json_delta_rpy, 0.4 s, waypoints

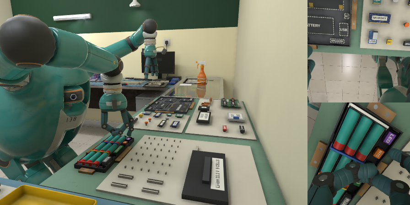R 370 -117 48, -1 -1 -100, 84 54 -1, 0, tips 0 14 126, 12 50 147, -12 -4 130. L 368 313 205, 0 0 -100, 0 -100 0, 126, tips 0 75 145, 12 -74 147, -12 -74 147. Base. Camera 698 -738 327, -28 93 -24, 96 28 -2

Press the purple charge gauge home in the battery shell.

{"right": {"position": {"x": -2.3, "y": 7.7, "z": -8.0}, "rotation": {"roll": 0.1, "pitch": -0.2, "yaw": 8.3}, "thumb": {"thumb_x": 0.0, "thumb_y": 6.5, "thumb_z": -5.0}, "index": {"index_x": 0.0, "index_y": 0.2, "index_z": 0.1}, "middle": {"middle_x": 0.0, "middle_y": -14.7, "middle_z": -13.7}}, "left": {"position": {"x": -0.3, "y": -0.3, "z": -1.6}, "rotation": {"roll": 0.0, "pitch": 0.1, "yaw": 0.0}}, "base": {"forward": -0.3, "left": -0.1, "turn_left": 0.0}}
